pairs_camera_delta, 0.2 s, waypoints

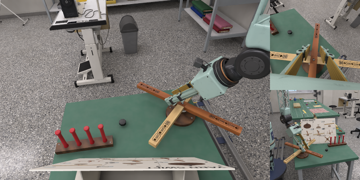R 166 27 738, -45 33 83, 62 -56 55, 47. Camera 623, -5 -73 -68

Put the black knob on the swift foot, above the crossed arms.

position x=-40 y=-22 z=-34 rotation rx=-0.5 ry=-0.9 rz=-8.9
